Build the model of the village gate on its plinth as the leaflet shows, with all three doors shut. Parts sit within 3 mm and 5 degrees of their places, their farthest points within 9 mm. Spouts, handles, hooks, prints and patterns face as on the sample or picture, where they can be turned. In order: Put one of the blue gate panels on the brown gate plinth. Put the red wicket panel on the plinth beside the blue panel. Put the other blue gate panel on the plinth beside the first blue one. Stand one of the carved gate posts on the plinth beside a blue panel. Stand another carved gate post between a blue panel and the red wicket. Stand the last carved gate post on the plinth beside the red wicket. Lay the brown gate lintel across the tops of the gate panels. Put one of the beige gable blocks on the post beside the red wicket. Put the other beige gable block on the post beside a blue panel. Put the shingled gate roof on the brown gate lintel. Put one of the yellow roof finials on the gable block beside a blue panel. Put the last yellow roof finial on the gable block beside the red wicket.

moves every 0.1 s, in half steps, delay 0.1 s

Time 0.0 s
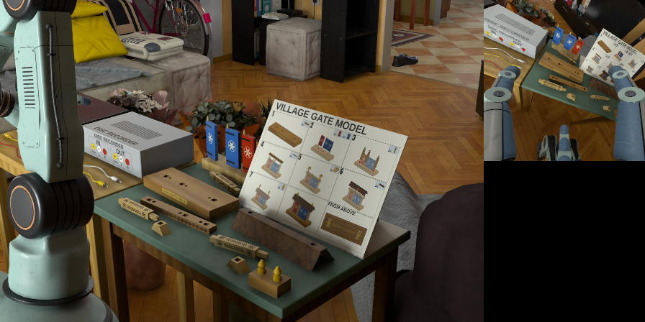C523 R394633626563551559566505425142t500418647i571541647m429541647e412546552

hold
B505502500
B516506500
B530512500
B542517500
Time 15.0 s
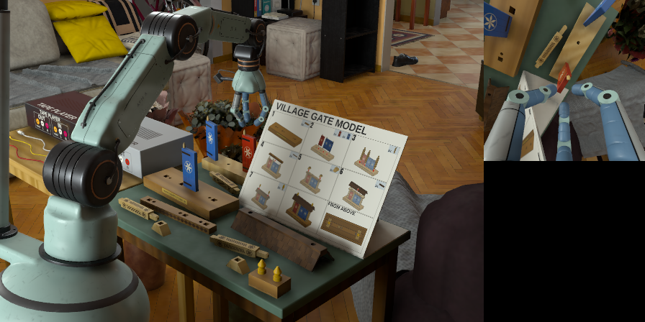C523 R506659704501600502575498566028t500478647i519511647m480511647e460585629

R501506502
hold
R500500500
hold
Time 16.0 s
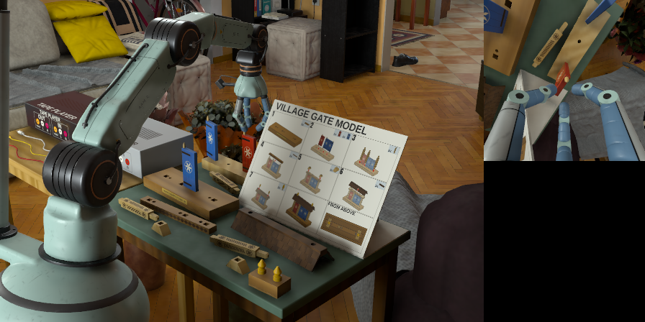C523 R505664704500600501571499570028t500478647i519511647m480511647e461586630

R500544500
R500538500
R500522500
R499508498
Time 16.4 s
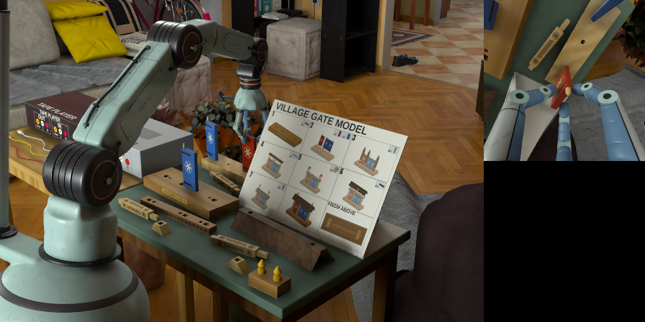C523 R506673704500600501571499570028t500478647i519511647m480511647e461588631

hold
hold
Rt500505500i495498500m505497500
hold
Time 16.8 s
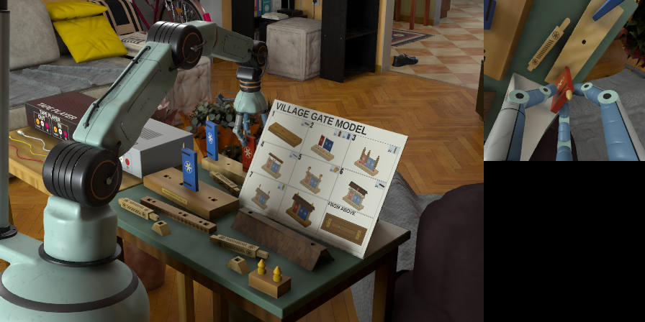C523 R505673704500600501571499570024t500480647i518510647m482510647e461588631

Rt500505500i495497500m505497500
Rt500505500i495497500m505497500
Ri497498500m503499500
Rt500503498i496497497m505497497
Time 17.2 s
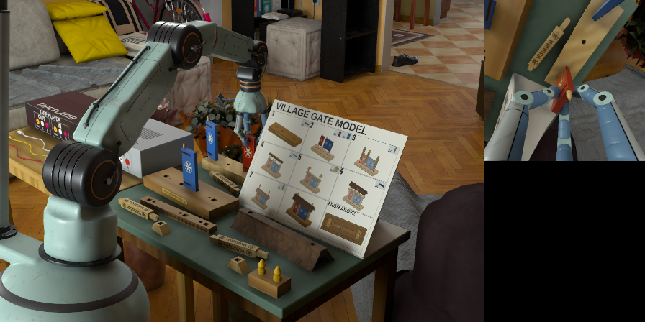C523 R505673704500600501571499570016t500484647i514509648m486508648e461588631

Rt500506496i492495494m508495494
Rt500507496i491494494m509494494
Rt500509496i493495496m507494496
Ri496495498m504494498
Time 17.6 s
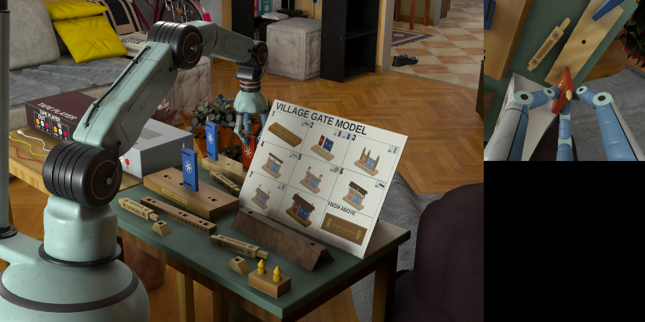C523 R505673704500600501571499570010t500484646i509507644m490507645e461588631

hold
Rt500508497
Ri494495497m506495496
R500496500
R500478500
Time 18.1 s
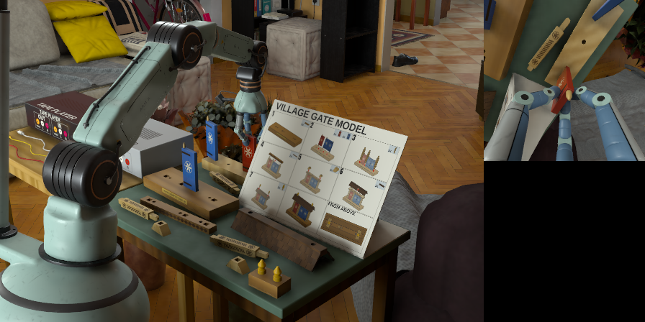C523 R505673704500600501571499570010t500484646i509507645m490507645e461588631

R500458500
R500444500
R498442501
R485458497
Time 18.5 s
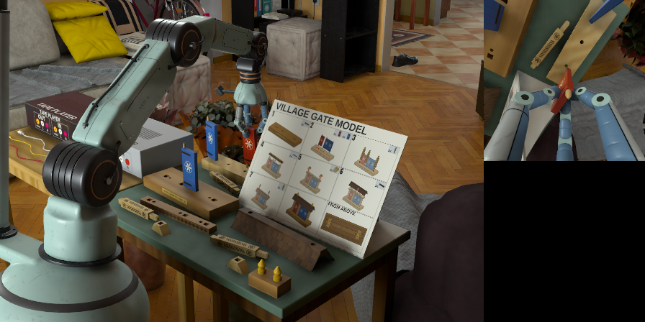C523 R505664704500600501571499570009t500484647i508507645m491507644e460585629

R468478493
R441490486
R415494480500502500500
R392496477
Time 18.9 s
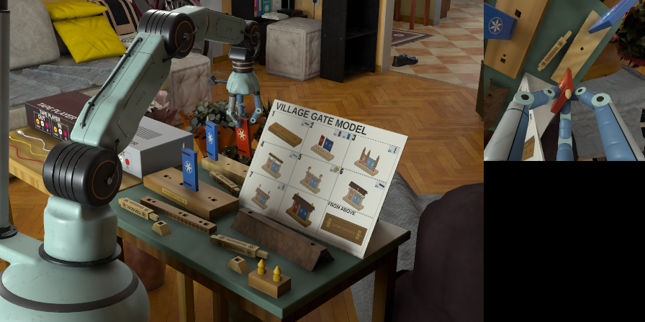C523 R496659702500600501572499570009t500484647i508507645m492507644e453575625

R381498474499502498500
R376500472
R381500474498502501500
R392504477499504503500
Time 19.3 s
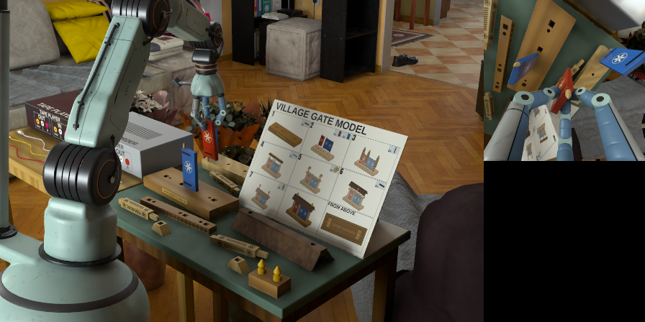C523 R470659696502600501572498569009t500484647i508507645m492507644e441564617

R407508479
R438514485
R467520491
R487530498
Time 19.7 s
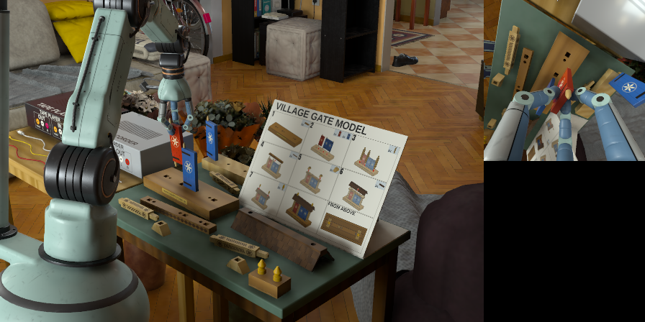C523 R452661692501600501574498568009t500484647i508507645m492507644e436561614

R497534502
R500522500
R502508499
hold
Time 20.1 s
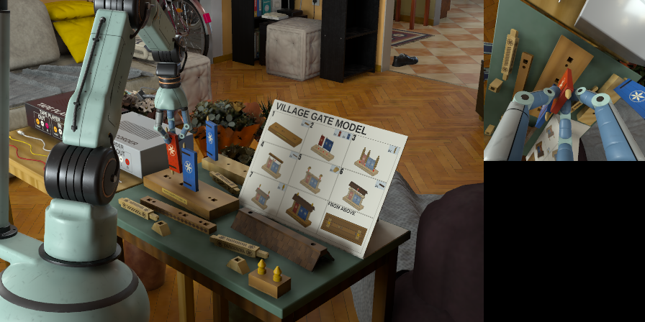C523 R451667692500600501574499568009t500484647i508507645m492507644e437562616

hold
hold
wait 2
R498500501498500504500
R498502504496498514500
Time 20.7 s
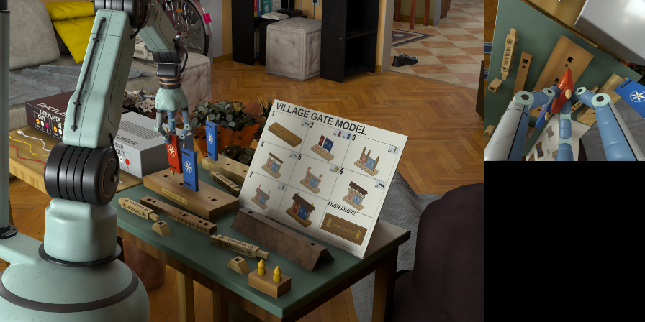C523 R451667692499600501574500568009t500484647i508507645m492507644e437562616

R499506505496496516500
R500508504
R500510500
R499510498
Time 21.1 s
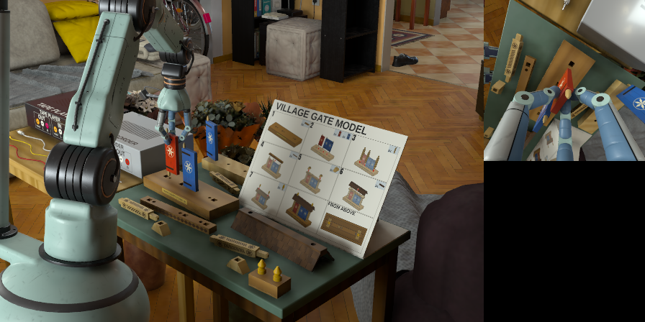C523 R451668693492600498572507569009t500484647i508507645m492507644e439564619

R500510500
R500510500
R500514500
R500500500i497495497m503495498
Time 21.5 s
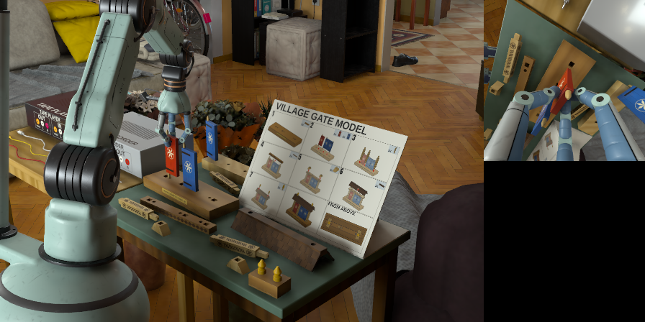C523 R451669693492600499572506569008t500485646i507507644m492507644e439565619

hold
hold
Ri498494498
hold
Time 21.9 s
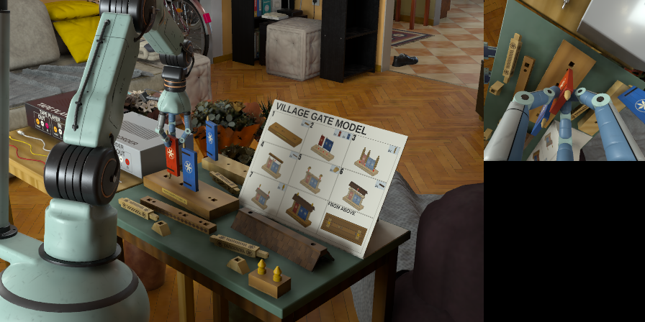C523 R451669693492600499572507569008t500484647i507507644m492507644e439565619

hold
hold
R499504498i497495498m504495498
R499508498
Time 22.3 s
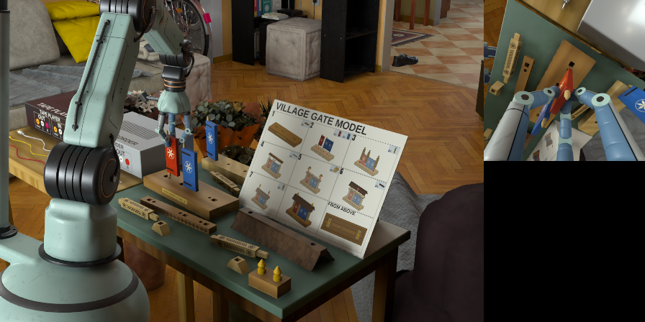C523 R451670693492600499572506569008t500484647i507507644m492507644e439565619

R500512500498500501500
R500516500
R501500502500500500500
R498496501
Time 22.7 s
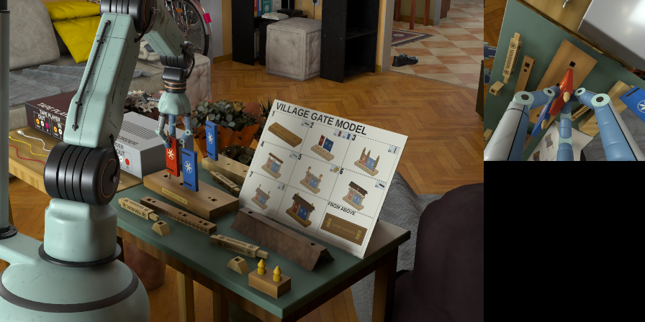C523 R451670693492600498572507569008t500484647i507507644m493507644e439565619

R498500501
hold
hold
hold
R500492500
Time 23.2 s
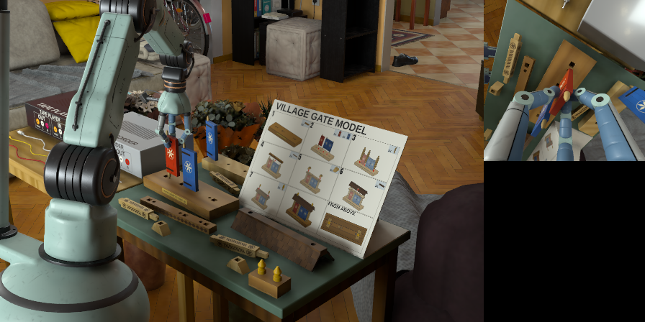C523 R451670693492600498572507569008t500484647i507507644m493507644e439565619

R500484500
R499482498
R500484500
R500490500497500499500
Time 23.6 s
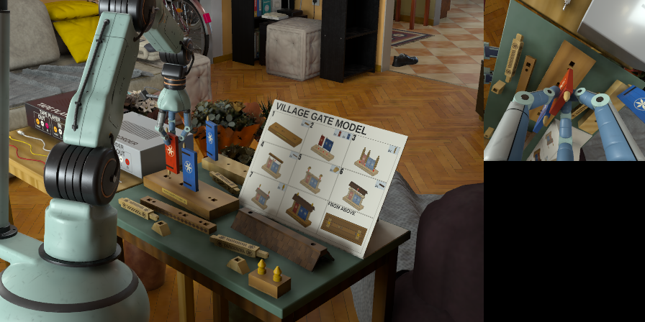C523 R451667693492600498572507569008t500484647i507507644m493507644e438564618

R500496500
R500500500500500500500
hold
hold
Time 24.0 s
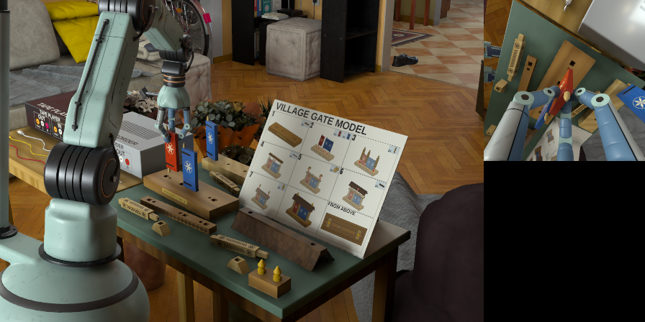C523 R451666693492600498572507569008t500484647i507507644m493507644e438564618

hold
hold
R501502502498500501500m502494497
R501506502496502500500
R501508502495502499500
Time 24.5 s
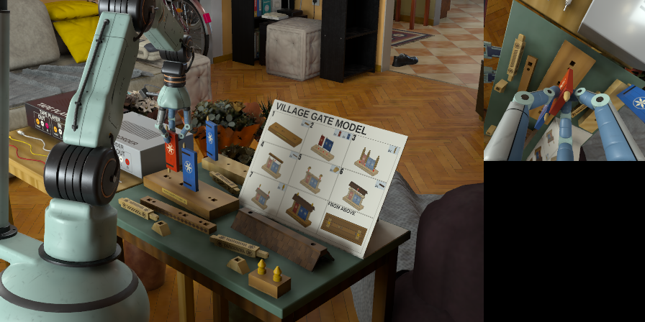C523 R451667693492600496573509568008t500484647i507507644m493507644e439565619

R500510500493502500500
R500510500
R501510502
R500510500
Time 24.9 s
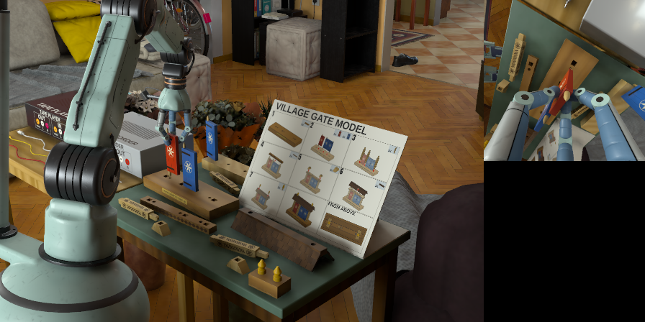C523 R451669693492599493573510567008t500484647i507507644m493507644e439567621

R500510500
R500510500
R500512500i498494498
R500512500
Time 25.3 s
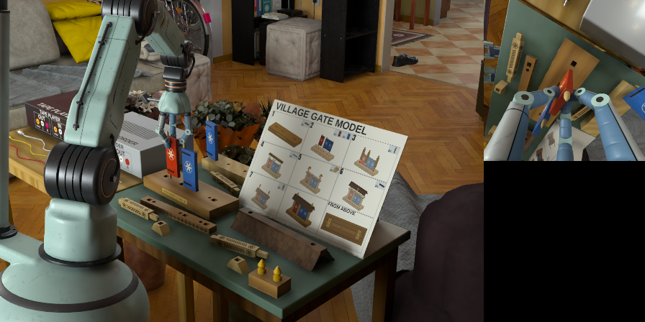C523 R451671693492599493573510567008t500484647i507507644m493507644e439567622

R500510500
R500510500
R500510500
R500508500
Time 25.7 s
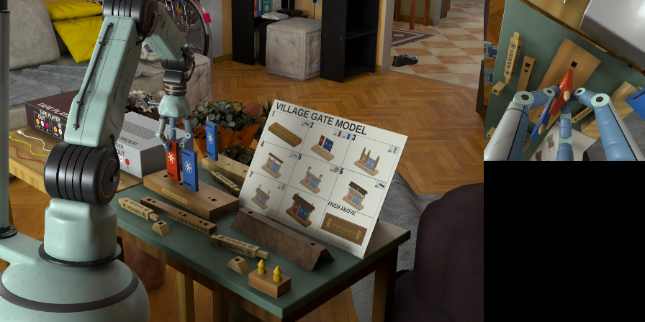C523 R451674693492599493573510567008t500484647i507507644m493507644e439568623

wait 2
Rt500506497i499496498m502495498
Rt500502499i500498499m501498499
Rt500499500i501501500m499501500
Rt500497500i503502500m497502500
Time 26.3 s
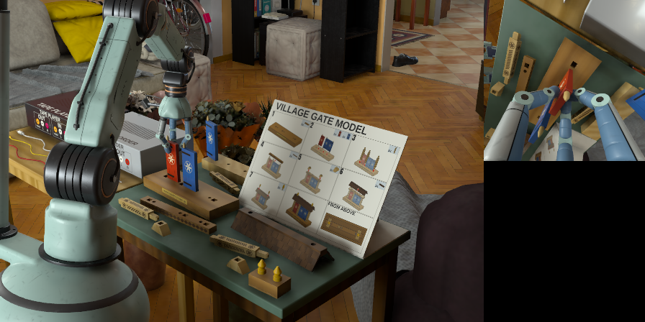C523 R451674693492599493573510567008t500483647i507507644m493507644e439568623

Rt500495499i505503500m495503500
Rt500494500i510504502m490503502
Rt500497500i509502502
Ri507501502
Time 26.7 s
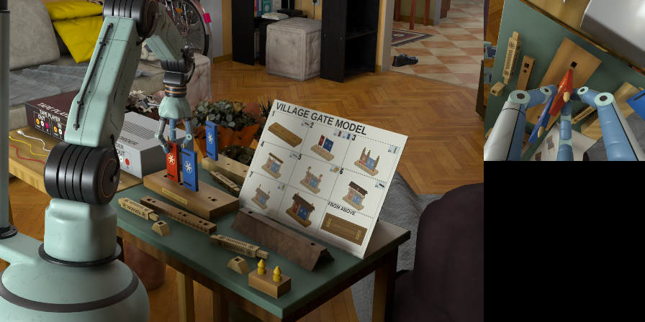C523 R451674693492599493573510567022t500478646i514510645m486510645e439568623

Rm496501501
hold
hold
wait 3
R500480500
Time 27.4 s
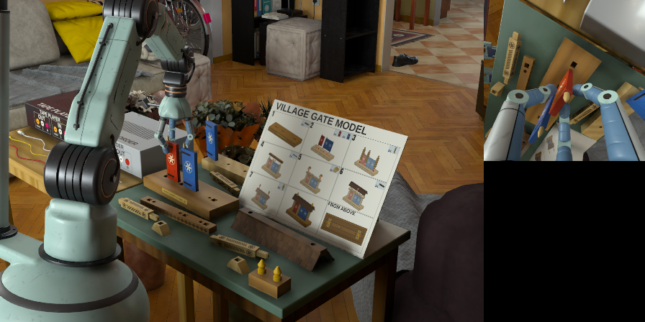C523 R451674693492599493573510567028t500477647i518511646m481511646e439568623

R501458502
R508440509504502500500
R516436521512504500500
R528444541526506501500
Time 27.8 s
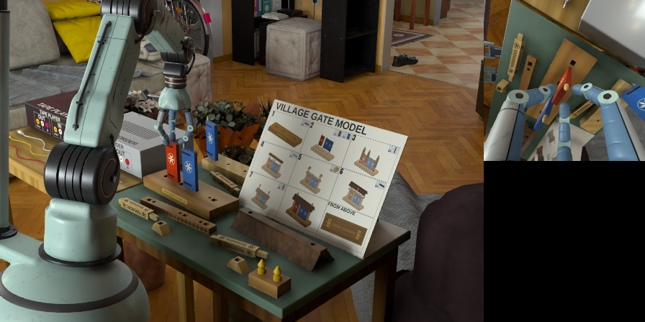C523 R453662695492600498574507567028t500477647i518511646m481511646e439565619

R542460561539510503500
R553478580546514508500
R563492593546516513500
R570500601538516517500
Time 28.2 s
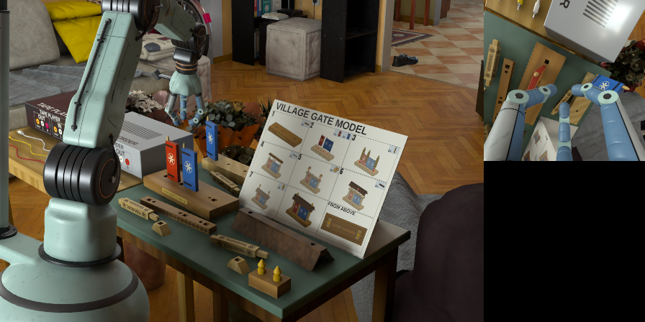C523 R462656709489596525579493561028t500477647i518511646m481511646e443565618

R568502597524514521500
R557506587513512518500
R543510567505508513500
R527520542502506508500
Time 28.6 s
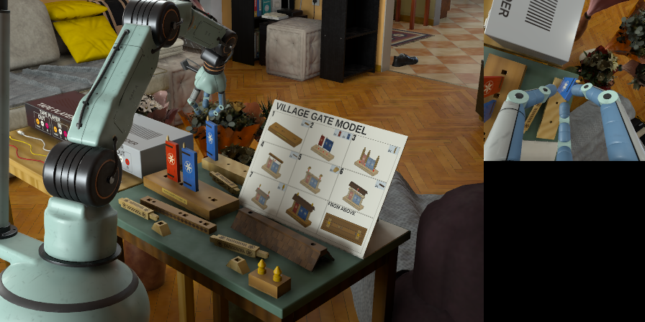C523 R475657729480590540585496552028t500477647i518511646m481511646e453580629

R514528520
R504520507
hold
hold
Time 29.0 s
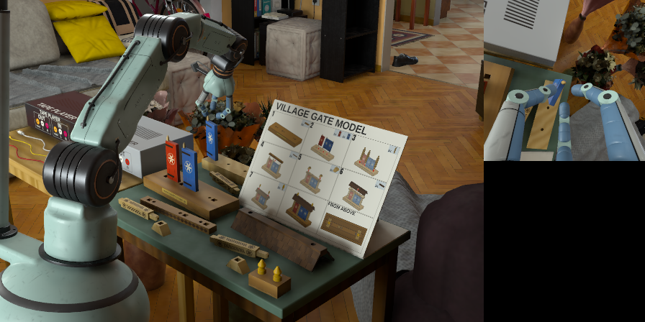C523 R478661733478589540586498550028t500477647i518511646m481511646e454584632

hold
hold
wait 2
R501512497
R500526496
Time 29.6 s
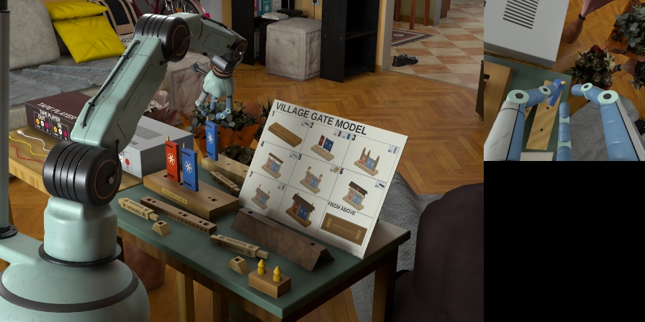C523 R478662733479589541586498550028t500477647i518511646m481511646e454584631

R500538496
R502542499
R500542500
R500536500
